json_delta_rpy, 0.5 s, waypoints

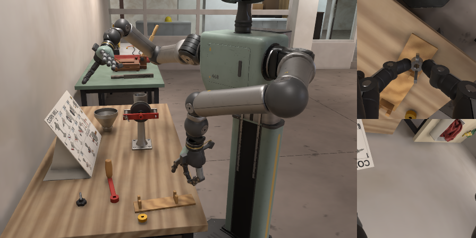R 461 -407 415, 68 52 -51, -24 82 52, 126, tips 0 -86 138, 23 83 141, 0 84 141, -23 84 141. L 373 54 96, -12 -17 -98, 9 98 -19, 12, tips 0 16 145, 23 -86 142, 0 -13 147, -23 -77 145. Base. Camera 1074 723 696, -64 -68 -36, -73 69 1

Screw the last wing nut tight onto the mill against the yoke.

{"right": {"position": {"x": -0.2, "y": 0.0, "z": 0.1}, "thumb": {"thumb_x": 0.0, "thumb_y": 0.1, "thumb_z": 0.1}, "index": {"index_x": 0.0, "index_y": 0.3, "index_z": -0.2}, "middle": {"middle_x": 0.0, "middle_y": 0.6, "middle_z": 0.6}, "ring": {"ring_x": 0.0, "ring_y": -0.3, "ring_z": -0.2}}, "left": {"position": {"x": -48.7, "y": -83.4, "z": 39.1}, "rotation": {"roll": -3.6, "pitch": 13.2, "yaw": 30.2}, "grip": 0.00, "thumb": {"thumb_x": 0.0, "thumb_y": -9.2, "thumb_z": -3.7}, "index": {"index_x": 0.0, "index_y": -2.1, "index_z": -1.4}, "middle": {"middle_x": 0.0, "middle_y": 15.1, "middle_z": -6.1}, "ring": {"ring_x": 0.0, "ring_y": 0.1, "ring_z": 0.1}}}
